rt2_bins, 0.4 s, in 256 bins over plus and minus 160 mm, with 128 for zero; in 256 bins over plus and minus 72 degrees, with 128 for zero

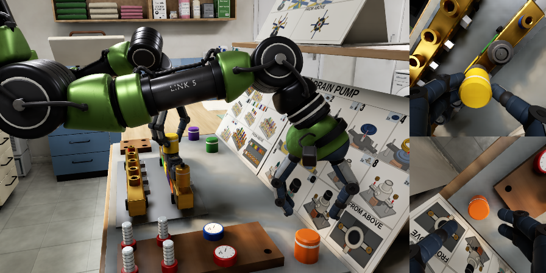R 682 -339 107, 0 0 -100, -83 56 0, 54, tips 0 -36 146, 12 35 146, -12 35 146. L 512 42 125, -3 -2 -100, 82 57 -4, 30, tips 0 23 144, 12 -25 146, -12 -24 146. Base. Camera 404 -755 377, 23 93 -30, 97 -25 -2

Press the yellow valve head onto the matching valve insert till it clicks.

0 127 128 128 128 128 128 146 128 128 128 128 128 128 128 128 128 128 128 116 128 128 128 224 128 126 126 128 128 128 128 127 128 128 128 128
